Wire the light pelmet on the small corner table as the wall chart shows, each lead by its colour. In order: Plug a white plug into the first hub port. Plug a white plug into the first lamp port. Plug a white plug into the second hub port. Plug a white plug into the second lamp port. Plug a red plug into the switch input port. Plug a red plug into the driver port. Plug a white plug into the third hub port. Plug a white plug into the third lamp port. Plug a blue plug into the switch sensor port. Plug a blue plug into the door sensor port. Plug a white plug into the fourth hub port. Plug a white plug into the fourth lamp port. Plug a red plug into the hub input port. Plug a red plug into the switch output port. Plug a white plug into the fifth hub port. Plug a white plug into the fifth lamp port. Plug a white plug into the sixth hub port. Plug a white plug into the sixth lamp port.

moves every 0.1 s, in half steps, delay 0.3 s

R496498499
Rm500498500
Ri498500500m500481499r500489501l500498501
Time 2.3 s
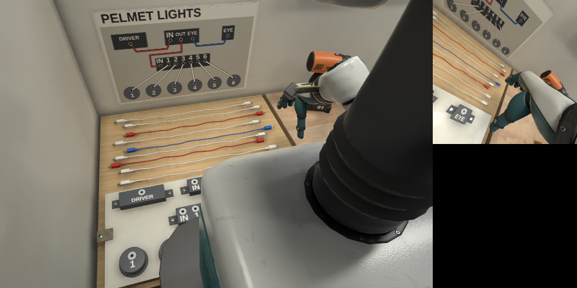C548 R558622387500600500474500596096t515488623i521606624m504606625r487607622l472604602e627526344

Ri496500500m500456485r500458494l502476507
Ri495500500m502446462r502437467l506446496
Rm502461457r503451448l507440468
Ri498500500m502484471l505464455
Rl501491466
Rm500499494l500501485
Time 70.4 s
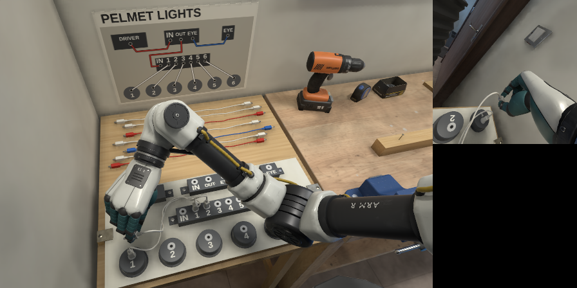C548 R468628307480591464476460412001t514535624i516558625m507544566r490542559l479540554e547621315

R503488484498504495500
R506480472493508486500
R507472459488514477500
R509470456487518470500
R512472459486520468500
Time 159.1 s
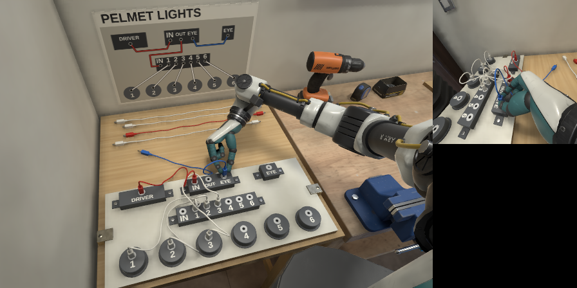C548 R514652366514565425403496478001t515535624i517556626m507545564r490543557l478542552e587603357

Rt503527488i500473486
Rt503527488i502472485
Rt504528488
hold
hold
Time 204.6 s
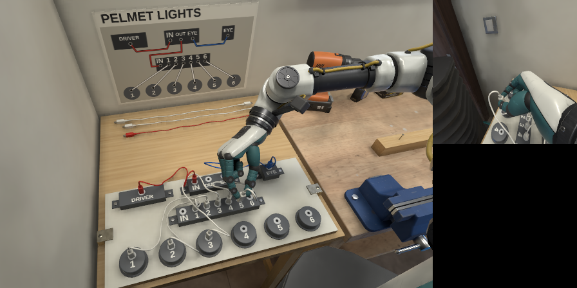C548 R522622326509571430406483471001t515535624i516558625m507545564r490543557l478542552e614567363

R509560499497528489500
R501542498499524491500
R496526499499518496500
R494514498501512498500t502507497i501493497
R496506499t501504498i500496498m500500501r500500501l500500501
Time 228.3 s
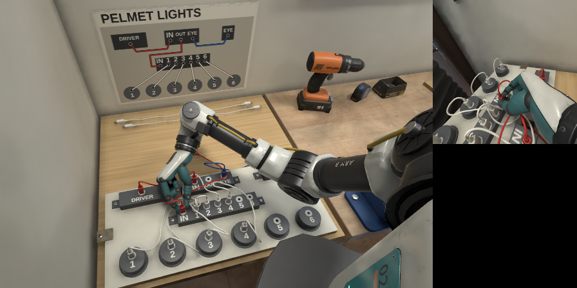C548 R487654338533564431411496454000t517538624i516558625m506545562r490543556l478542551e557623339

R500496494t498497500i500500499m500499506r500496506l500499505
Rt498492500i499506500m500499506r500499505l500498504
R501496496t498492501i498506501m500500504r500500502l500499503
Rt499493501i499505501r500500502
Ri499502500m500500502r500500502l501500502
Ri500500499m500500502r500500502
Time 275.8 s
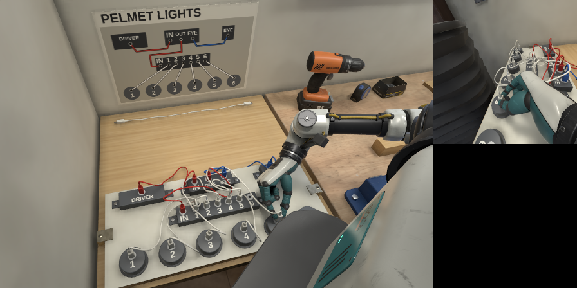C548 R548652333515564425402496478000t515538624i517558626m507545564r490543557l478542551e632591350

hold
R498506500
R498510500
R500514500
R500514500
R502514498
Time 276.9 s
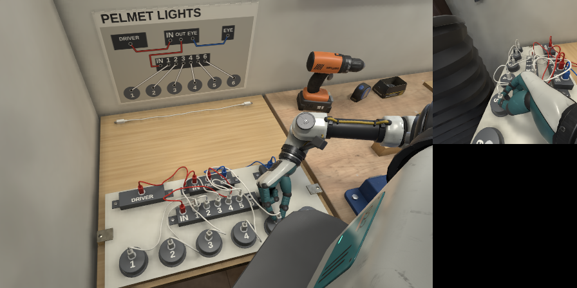C548 R548655333514564424403496478000t517539624i517559626m507545564r490543556l478542551e631595348

R495500493t499500500i500499500
R495498493t500498500i500502500
R497496495t500497500i500505500
Rt500494500i500506500m500500502r500499502l500499501
Rt499494500i499504500m500499505r500499504l501498505
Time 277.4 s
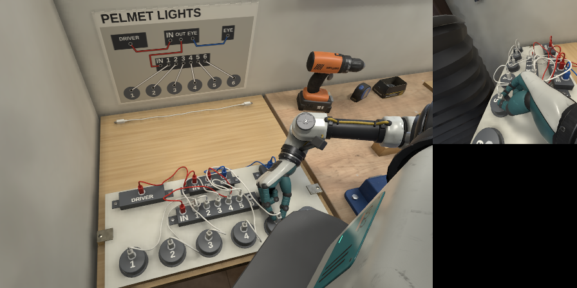C548 R548655333515564425403496478001t517536624i517559626m507545564r490543556l478542551e631595348

Ri499501500m500499507l500499503
Rm499499507r500497504l501498503
Rt499500500m499500505r500498504l501498503
R497488508
R493472519500500498500m500501502r500500502
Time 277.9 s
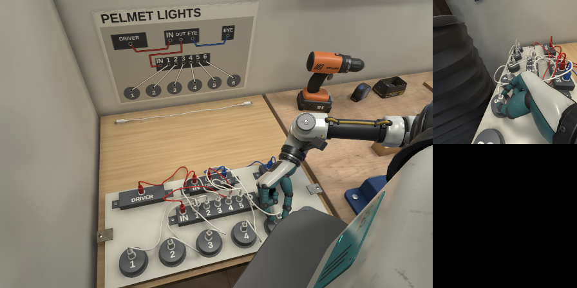C548 R548655332515564425402496478010t516529624i516565626m507543570r490541560l478540555e631594348

R488452539505500493500m500500501r500500502l500500501
R482438554513500482500
R476438563518504474500r500501501l500501501
R470454568522508473500r500501501
R469468572526512474500l500501501
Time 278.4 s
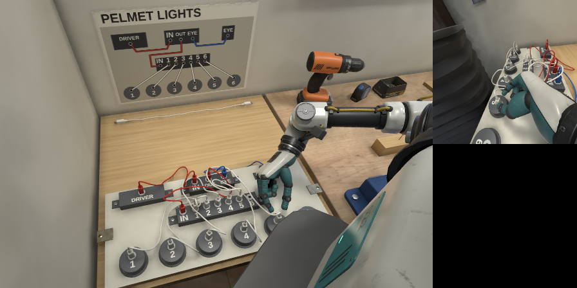C548 R547648338517565426402500478010t515529624i516564626m506543574r490539565l479538558e631588353

R466480576528516476500
R468486576530518478500
R468490578529520480500
R470492580531520482500
R471494583531520482500
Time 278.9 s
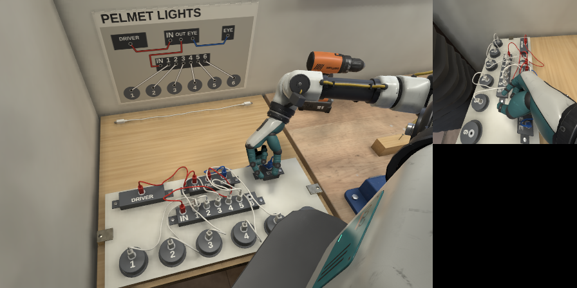C548 R541640356526575439404525490009t515529624i516564626m506543574r490540566l478539559e625582362

R474498581531520482500
R477500584531522482500
R481500586531522484500
R483502586531522484500
R487504585531522484500
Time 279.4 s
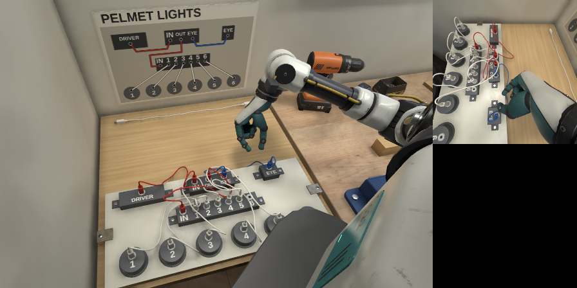C548 R534639378529584454409539515009t515529624i516564626m506543574r490540566l478539560e614599359

R490506583531522484500
R494508584533522485500
R496510578533522485500
R499512575533522485500
R501516573532520487500
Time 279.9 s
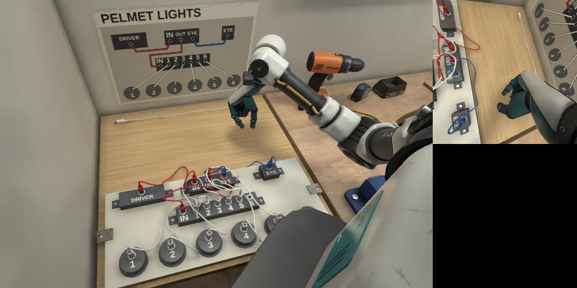C548 R531640400532590470421543544009t515529624i516564626m506543574r490540566l478539560e594612357

R501518573534520487500
R504518571535520485500
R504518569535520485500
R504520569535520485500
R506522568534520487500
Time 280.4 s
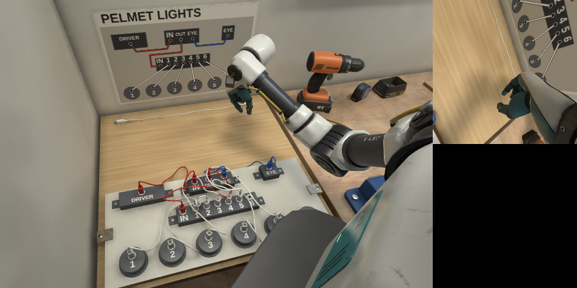C548 R531644420538592487437536569009t515529624i516564626m506543574r490540566l478539560e578617354

R504522565534518487500
R507522564535518485500
R507522562535518485500
R508522556534518487500
R509520550532518487500
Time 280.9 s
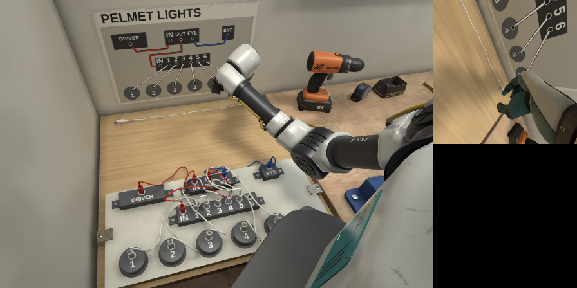C548 R533649439548588504454521587009t515529624i516564626m506543574r490540566l478539560e567618353

R508516540528514488500
R506512529524510491500
R503510519517504492500
R501504510511502496500
hold
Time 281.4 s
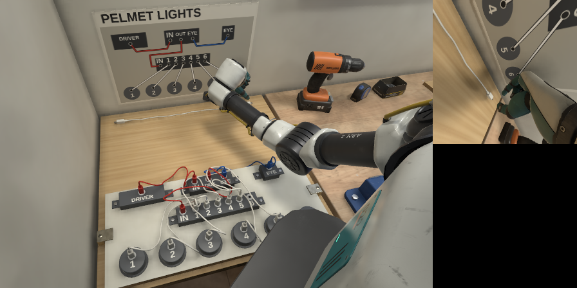C548 R535653453559579517470501595009t515529624i516564626m506543574r490540566l478539560e557615353

hold
R500498498
hold
hold
hold
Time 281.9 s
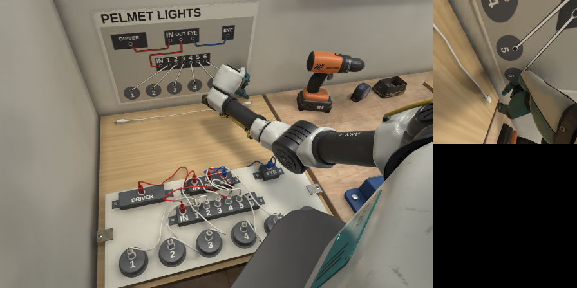C548 R535654455561576521472496596009t515529624i516564626m506543574r490540566l478539560e555614354

hold
R503494494
R505494495
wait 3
R504512499
R509530497502498500500
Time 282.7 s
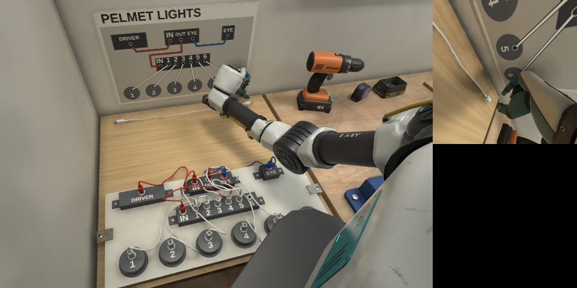C548 R536654455561576521471496596009t515529624i516564626m506543574r490540566l478539560e555614353

R509542497
R507542497
R502534498
R500522498
R501508496
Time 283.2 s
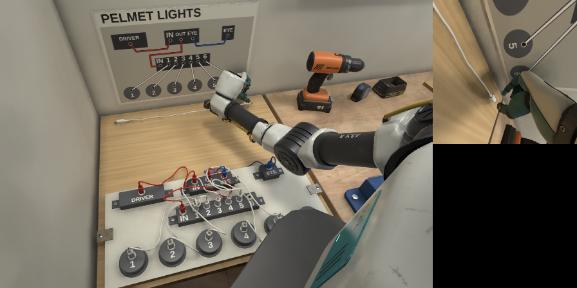C548 R537660455561576522471495596009t515529624i516564626m506543574r490540566l478539560e556615353

R501500496
hold
hold
R502498498t500505500i500494500
hold
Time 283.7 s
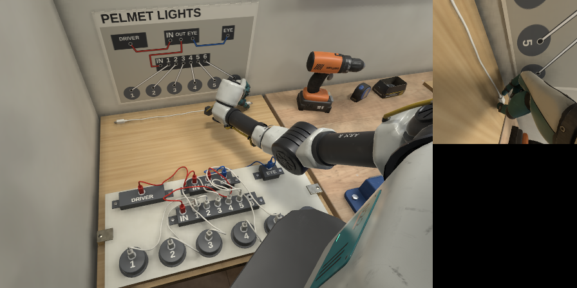C548 R537666455560576522471495595009t515529624i516564626m506543574r490540566l478539560e555615353

R502498498t500505500i500493500
Rt501505500i501493500
Rt501501500i500497499
Rt501505498i501494497r500500499
Rt502510497i502490496m500500497r500500497l501500497
Rt502507498i501493498
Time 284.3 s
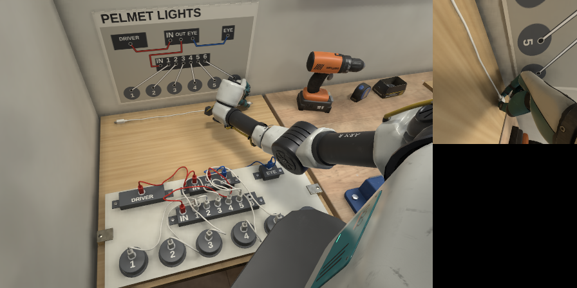C548 R537666455561576522471495595002t514534625i516558627m506543574r490540566l478539560e555614353

Rt502506499i501495499m500500497r500500497
R500486498500498500500m500500497r500500497l500500498
R502464500498498500500m500500497
R503440494493496505500m500500497r500501498l500501498
R499428480484492512500
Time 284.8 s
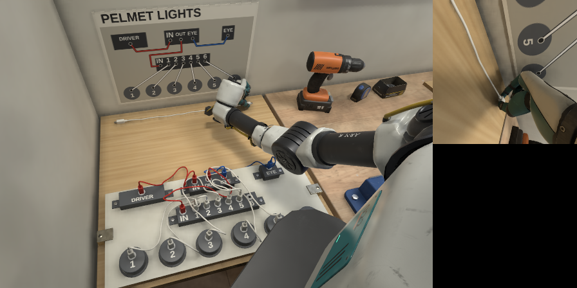C548 R537666455561576522471495595001t514534625i516557626m506543571r490540562l479539557e555614353

R495434463475488517500r500501499
R493448452471486518500t501507498i501493498r500501499
R494462447471484520500t501508497i501492497m500501498r500501498l500501499
R494470443471484520500t501509497i501491497l500501498
R495474439469482520500t501510497i501490496m500500497r499501498
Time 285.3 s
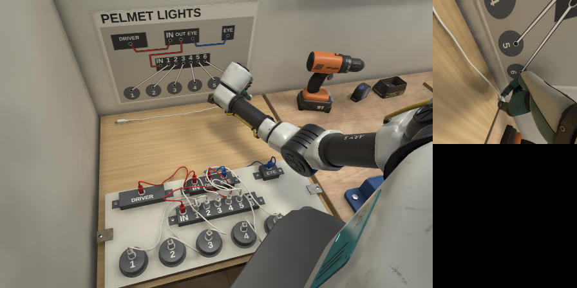C548 R537654452554582518465502594001t515534625i516557626m506544567r490541560l479540554e562616353

R493476436468482522500t501511497i501489496m500500497r499501498l500500498
R496476435468482522500t501512496
R496476433469482520500i502489496m500501499
R496476429469482520500r500500499l500501499
R497478427469484520500
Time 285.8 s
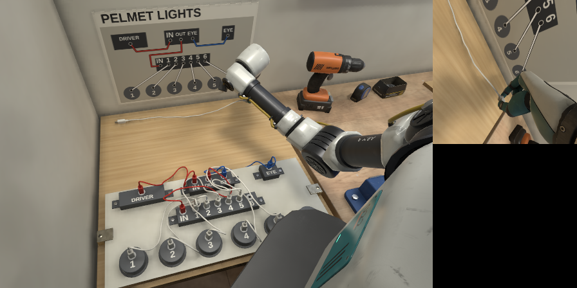C548 R535648438538593503450517585001t515534624i516556626m506544564r490543557l478541552e575617354

R497476423467484519500
R496476420467482519500
R496476419467482519500
R495478414467484519500
R495478412467484517500
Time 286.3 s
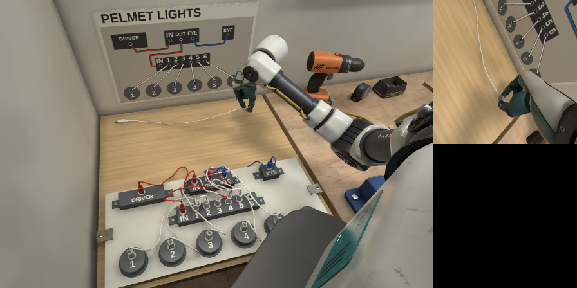C548 R533642418522596481433529568001t514535624i516557626m506545563r490543556l478542551e596611358

R493478410467484517500
R494478408467484517500
R492480406465486519500
R492482406465486519500
R492486406465486519500
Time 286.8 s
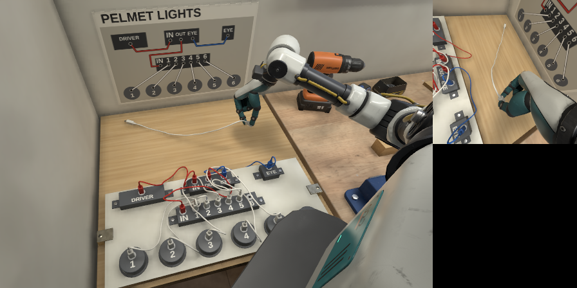C548 R532638398514591462420533550001t514535624i516557626m506545563r490543556l478542551e611599361

R492488406467486519500
R492490408467488519500
R494494406466490521500
R497498409468490524500
R504510420474494526500
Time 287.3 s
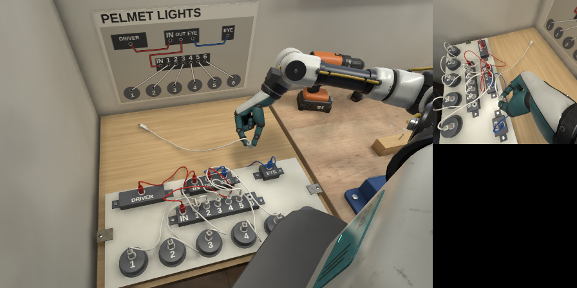C548 R530634371507577437409530527001t514535624i516557626m506545563r490543556l478542551e624579365

R509526437479500531500
R512538461489510533500
R511544479500516530500
R507542493507518521500
R505534497510516516500t502509497i501490496m500500499
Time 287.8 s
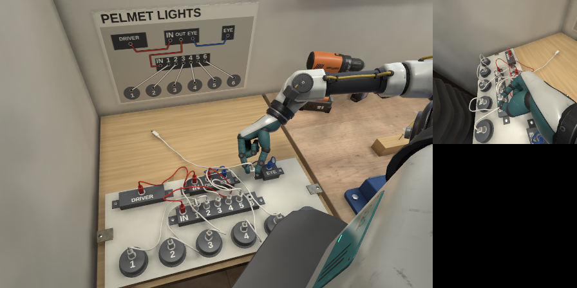C548 R531636351496562422402513516001t514535624i516557626m506545563r490543556l478542551e627570365

R503524496509512509500t502506499i501494498
R500514498508508503500t502505499i501495499m500499501r500500501l501499502
R498506498m500499503r500499502
R498500500502502500500t501505498m500499503r500499502l501499502
Rm500500502r500499502
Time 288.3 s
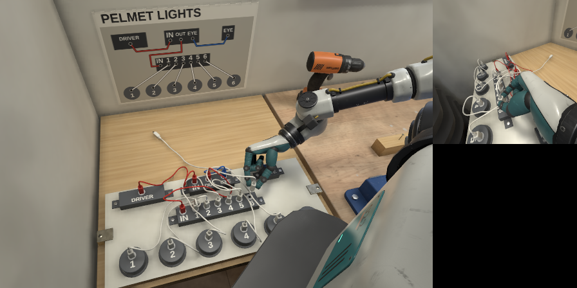C548 R533645349477563426404497528002t515534624i516557625m506545563r490543556l478542551e628567365

hold
hold
hold
R498498502500488500500
R499500504500478500500
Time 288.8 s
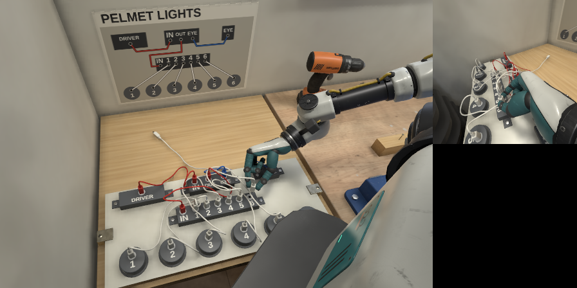C548 R533646349475564428405496530002t515534624i516557626m506544566r490541559l478541553e628566365

R499502506500470500500
R497504506500466500500
R495508503500466500500
R494510501500466498500
R494512499500464498500
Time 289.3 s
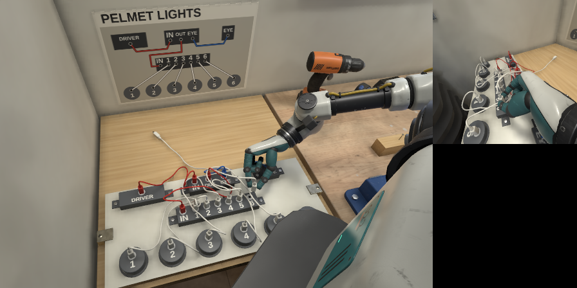C548 R534646350484564425402496518002t515534624i516557626m506544566r490541559l478541553e630577360

R492514499500464500500t500506499i501494498m500500501l500500501
R494514499500470500500t500507498i501492497
R496512499500478500500t500508498i501491497m500500499r500501499l500500499
R494508497t501507498i501492497m500500498r500501498
R489502494t501505499i501494498m500500499r500501499
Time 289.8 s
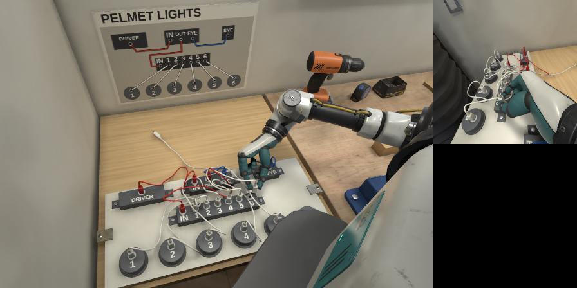C548 R534649351506564424401496488002t515534624i516557626m506544566r490541559l478541553e620603351

R487498492l501500501
R487496492t501506499m500500501r500500501
R491498495
hold
hold
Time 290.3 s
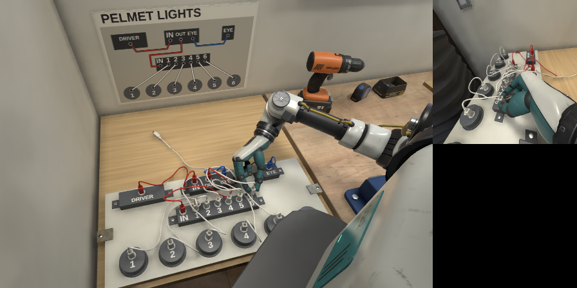C548 R532651350514564425402496479002t515533624i516556626m506544565r490542558l478541553e613611348

hold
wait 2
R496498499
R496500499
hold
hold
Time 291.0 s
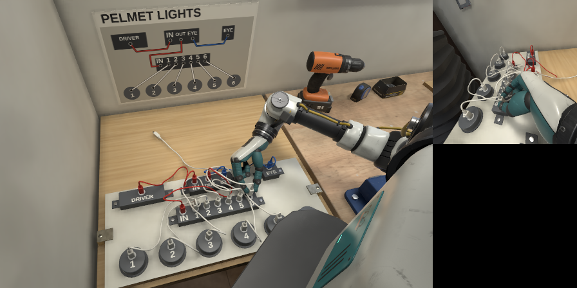C548 R531651350514564425402496479002t515533625i516556626m506544566r490542559l479541554e612612347

hold
R500500498
R503504496
R503504496
hold
Rt501508498i501493498
Rt501509497i501492497
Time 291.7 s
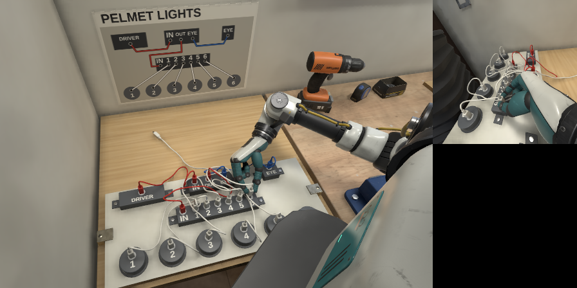C548 R531652350514564425402496479002t515533625i516556626m506544566r490542559l479541554e612613347

Rt501510497i502491497m500500498r500500498l500500499
Rt502517495i503484494m500500499r500500499
Rt501519494i503482493m500500498r500500499
R498500498t501514496i501486495r500501498l500501499
R498502498t501516495i501484494m500500498
